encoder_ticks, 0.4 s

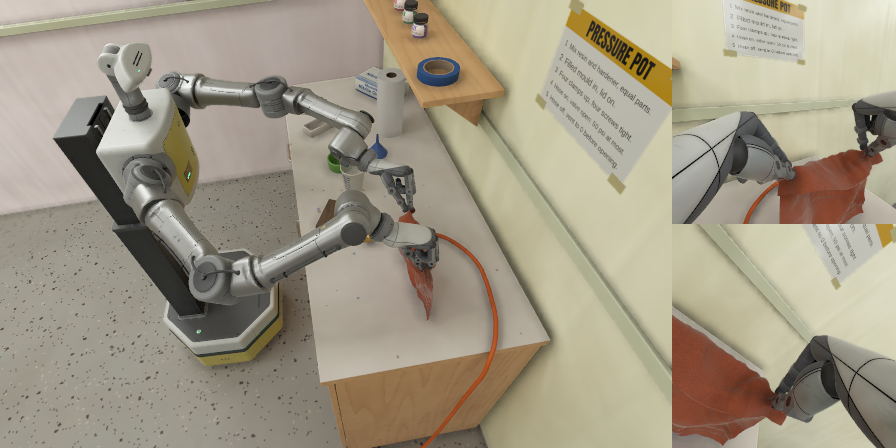R joints 57 70 -24 70 -131 63 -168, 785 -549 214, 28 -27 -92, 94 -13 33, 0, tips 17 40 135, 18 54 135, 7 49 67, -11 46 60. L joints 101 0 -74 30 -109 25 -113, 778 -360 218, 22 -67 -71, -92 9 -37, 0, tips 18 -46 136, 17 -59 137, 7 -48 68, -11 -47 60. Torso joints 680. Camera 572 -1055 984, 1 65 -76, 99 -10 -7
2700,2841,1775,2841,560,2769,132,0,17,40,135,18,54,135,7,49,67,-11,46,60,3202,2047,1206,2387,804,2333,757,0,18,-46,136,17,-59,137,7,-48,68,-11,-47,60,680

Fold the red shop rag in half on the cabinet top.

2596,2897,1782,2935,611,2776,183,0,22,76,118,26,21,116,7,48,68,-11,46,60,3212,2085,1110,2558,707,2396,1010,0,20,-71,126,22,-34,126,7,-48,68,-11,-47,60,679
